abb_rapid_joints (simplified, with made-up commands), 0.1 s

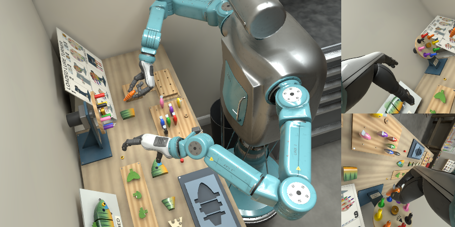R joints 87 56 -81 124 71 -52 -68, 503 -141 202, 83 5 -56, -34 84 -43, 5, tips 15 32 124, 16 60 125, 7 45 63. L joints 83 67 -73 124 47 -39 44, 535 186 264, 45 -25 -86, -74 43 -51, 96, tips 15 12 123, 21 -106 124, 4 -106 125. Torso joints 332. Base. Camera 550 783 1182, -13 -61 -78, -95 29 -8
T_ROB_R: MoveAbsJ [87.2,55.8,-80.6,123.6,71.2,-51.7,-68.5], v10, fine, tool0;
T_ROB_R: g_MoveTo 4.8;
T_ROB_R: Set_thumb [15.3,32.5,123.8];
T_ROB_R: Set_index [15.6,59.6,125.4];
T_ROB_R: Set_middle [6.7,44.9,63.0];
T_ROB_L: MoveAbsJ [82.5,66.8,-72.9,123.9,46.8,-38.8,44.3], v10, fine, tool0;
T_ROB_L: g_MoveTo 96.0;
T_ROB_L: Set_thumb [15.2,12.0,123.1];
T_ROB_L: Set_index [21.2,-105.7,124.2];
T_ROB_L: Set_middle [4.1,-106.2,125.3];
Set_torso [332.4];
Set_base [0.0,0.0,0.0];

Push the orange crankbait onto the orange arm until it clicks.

T_ROB_R: MoveAbsJ [78.2,61.6,-77.7,130.3,49.9,-40.5,-54.1], v400, fine, tool0;
T_ROB_R: g_MoveTo 0.0;
T_ROB_R: Set_thumb [17.1,45.6,119.5];
T_ROB_R: Set_index [17.6,45.7,120.5];
T_ROB_R: Set_middle [6.7,45.0,63.0];
T_ROB_L: MoveAbsJ [82.5,66.7,-72.9,123.9,46.7,-38.9,44.3], v10, fine, tool0;
Set_base [0.1,0.0,0.0];
